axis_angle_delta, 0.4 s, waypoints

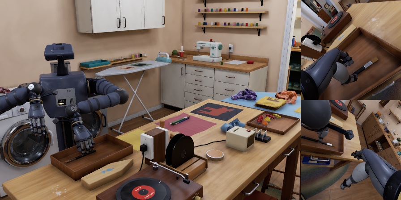R 485 -153 152, 0 0 -100, 100 0 0, 96, tips 15 -12 123, 21 106 124, 4 106 125, -13 107 122, -28 104 102. L 604 27 43, 0 0 -100, -95 -33 0, 38, tips 15 -14 125, 21 -66 125, 4 -67 125, -12 -67 122, -27 -69 109. Base. Camera 1966 -92 734, -90 33 -30, 35 94 -2

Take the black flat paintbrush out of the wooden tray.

right position: 0.0 0.0 0.0
left position: -0.9 -0.4 -0.2; rotation: -0.02 0.00 -1.00 1.2; gripper: 2.5; thumb: 0.0 -1.0 0.0; index: 0.0 0.0 0.0; middle: 0.1 0.0 0.0; ring: 0.0 0.0 0.0; little: 0.0 0.0 0.0
